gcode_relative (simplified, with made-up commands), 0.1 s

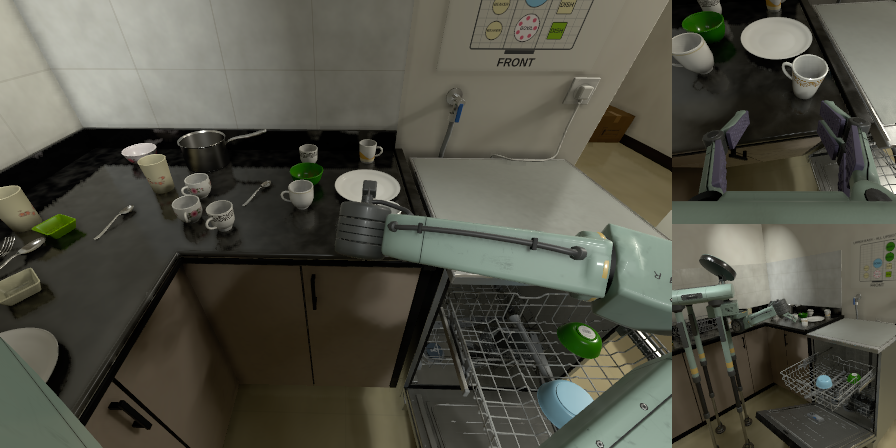R 673 237 943, 72 28 -63, 37 -93 0, 87. Base. Head 32 39. Camera 229 45 1345, 66 41 -63, 52 -85 0

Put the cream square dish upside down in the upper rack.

G91 G1 X-15.4 Y23.7 Z0.4 A0.0 B-0.2 C2.7 S87.0
